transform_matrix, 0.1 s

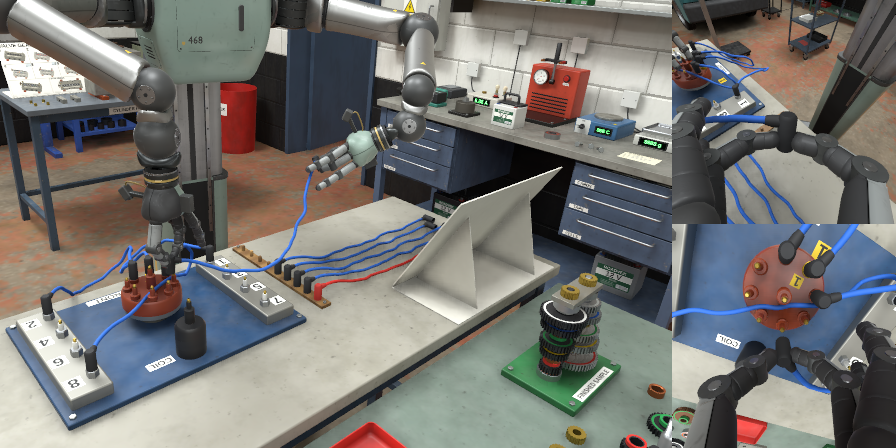R 513 -270 160, 1 3 -100, -62 78 2, 10, tips 0 -15 144, 23 78 145, 0 12 146, -23 79 145. L 394 138 244, -52 -71 -48, -80 60 -1, 9, tips 0 16 129, 23 -78 145, 0 -11 131, -23 -86 142. Base. Camera 1455 -568 672, -74 53 -41, 56 82 6
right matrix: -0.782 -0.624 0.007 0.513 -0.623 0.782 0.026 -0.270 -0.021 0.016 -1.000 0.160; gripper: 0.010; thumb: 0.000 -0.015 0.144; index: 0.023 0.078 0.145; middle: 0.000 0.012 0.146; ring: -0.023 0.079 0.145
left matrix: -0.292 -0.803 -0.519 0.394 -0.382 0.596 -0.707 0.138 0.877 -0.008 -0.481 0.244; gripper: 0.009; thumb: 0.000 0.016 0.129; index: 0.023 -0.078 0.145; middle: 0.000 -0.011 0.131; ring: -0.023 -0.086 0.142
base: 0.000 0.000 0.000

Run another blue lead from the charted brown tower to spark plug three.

right matrix: -0.781 -0.624 0.032 0.507 -0.621 0.780 0.078 -0.276 -0.074 0.041 -0.996 0.142; gripper: 0.000; thumb: 0.000 0.007 0.133; middle: 0.000 -0.022 0.125
left matrix: -0.293 -0.803 -0.519 0.393 -0.382 0.596 -0.707 0.138 0.876 -0.009 -0.482 0.245; gripper: 0.000; thumb: 0.000 0.006 0.124; middle: 0.000 0.006 0.120
